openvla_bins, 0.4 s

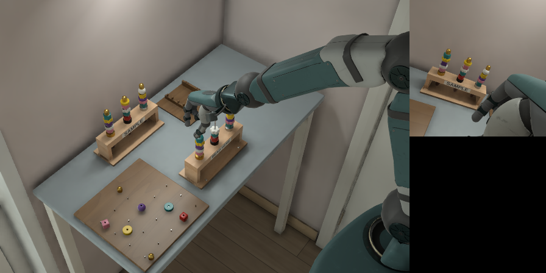R -30 -22 1246, -28 72 64, -55 -67 51, 14, tips 15 26 125, 15 68 126, 6 44 74. Base. Camera 1090, 2 -67 -74

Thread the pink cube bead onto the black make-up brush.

93 164 122 150 106 79 38 128 128 128 128 128 128 128 128 128 128 128 128
